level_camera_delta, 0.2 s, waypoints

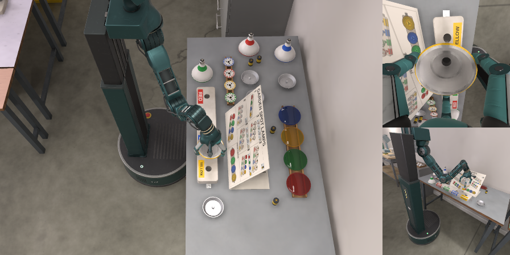R 45 1567 736, 0 100 0, -84 0 54, 110, tips 0 -66 153, 53 31 153, -54 31 153. Base. Camera 1741, -2 88 47, 100 3 0

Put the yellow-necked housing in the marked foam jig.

R497502474497500498485t500518500i482486499m519482499 B500500500
